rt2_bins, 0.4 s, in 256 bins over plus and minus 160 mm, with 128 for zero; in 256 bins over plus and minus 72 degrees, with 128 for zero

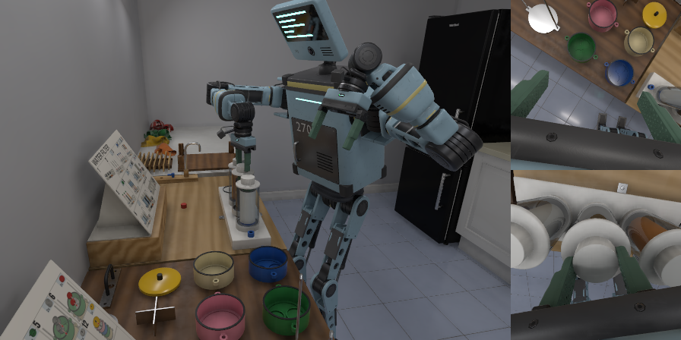R 377 -65 245, -1 1 -100, 0 -100 -1, 49. L 395 392 456, 44 -1 -90, 0 -100 1, 110. Base. Camera 984 965 654, -51 -79 -33, -84 54 1

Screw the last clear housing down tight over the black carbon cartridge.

0 128 128 127 128 128 46 155 128 128 128 128 128 128 0 128 128 128
